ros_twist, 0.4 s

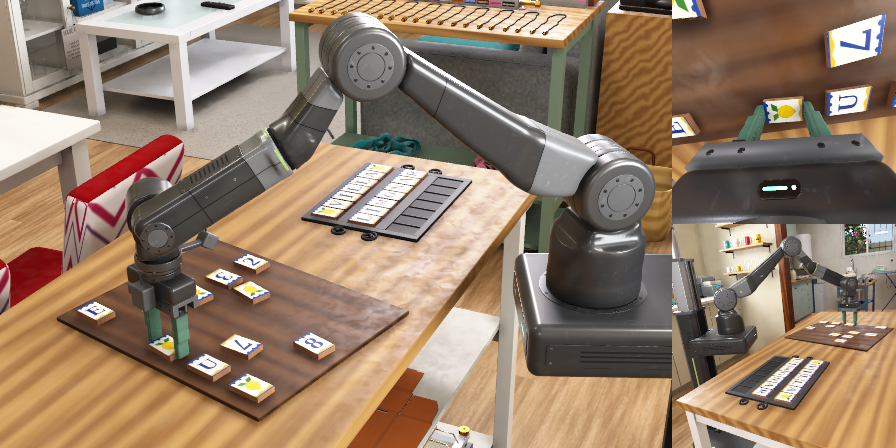R 716 129 24, 0 0 -100, -77 64 0, 55. Camera 353 1395 834, 7 -90 -43, -100 -7 -2

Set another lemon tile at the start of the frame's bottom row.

twist: {linear: {x: -0.003, y: -0.003, z: 0.035}, angular: {x: 0.01, y: 0.01, z: 0.01}}
gripper: {position: 0.042}
